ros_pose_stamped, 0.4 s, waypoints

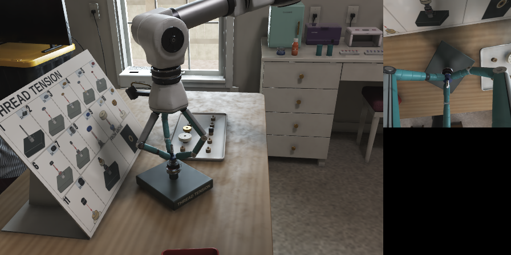R 570 -42 60, 0 0 -100, -47 -88 0, 16, tips 0 -12 165, 14 7 167, -14 7 167. Base. Camera 300 582 494, 30 -84 -45, -95 -32 -3
pose: {position: {x: 0.5704, y: -0.0418, z: 0.0597}, orientation: {x: 0.970, y: -0.243, z: 0.000, w: 0.001}}
gripper: {position: 0.0160}
thumb: {thumb_x: 0.0000, thumb_y: -0.0121, thumb_z: 0.1654}
index: {index_x: 0.0138, index_y: 0.0072, index_z: 0.1669}
middle: {middle_x: -0.0140, middle_y: 0.0069, middle_z: 0.1669}
base: {forward: 0.0000, left: 0.0000, turn_left: 0.000}

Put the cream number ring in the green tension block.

pose: {position: {x: 0.5705, y: -0.0418, z: 0.0598}, orientation: {x: 0.970, y: -0.243, z: 0.000, w: 0.001}}
gripper: {position: 0.0354}
thumb: {thumb_x: 0.0000, thumb_y: -0.0253, thumb_z: 0.1665}
index: {index_x: 0.0235, index_y: 0.0132, index_z: 0.1669}
middle: {middle_x: -0.0237, middle_y: 0.0128, middle_z: 0.1670}
